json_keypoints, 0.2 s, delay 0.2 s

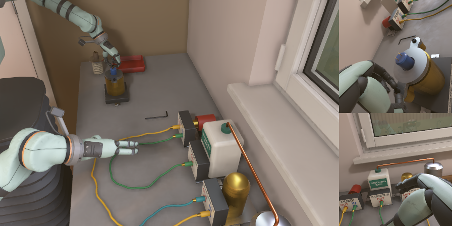R 382 -240 245, 36 70 -62, 89 -45 2, 81, tips 13 -10 103, 18 89 104, 3 90 105. L 390 377 112, -1 1 -100, -81 58 2, 5, tips 14 -26 91, 15 -52 92, 6 -37 63. Base. Camera 404 -759 751, 16 76 -63, 98 -20 1
{"right": {"points": [338.8, -324.0, 319.0, 337.3, -217.5, 244.2, 427.3, -262.5, 246.1], "thumb": [12.6, -10.3, 103.3], "index": [17.8, 89.0, 104.3], "middle": [3.4, 89.6, 105.3]}, "left": {"points": [391.4, 375.7, 231.7, 379.7, 384.4, 112.0, 400.4, 369.5, 111.6], "thumb": [14.3, -26.3, 90.6], "index": [14.8, -52.1, 91.8], "middle": [5.6, -36.6, 62.6]}, "base": [0.0, 0.0, 0.000]}

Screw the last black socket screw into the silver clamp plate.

{"right": {"points": [338.5, -323.9, 319.1, 337.1, -217.5, 244.3, 427.0, -262.4, 246.2]}, "left": {"points": [389.7, 374.9, 231.6, 375.9, 373.5, 111.8, 401.2, 376.2, 111.5], "thumb": [14.9, -25.9, 90.8], "index": [14.7, -52.0, 91.8], "middle": [5.5, -36.7, 62.7]}}
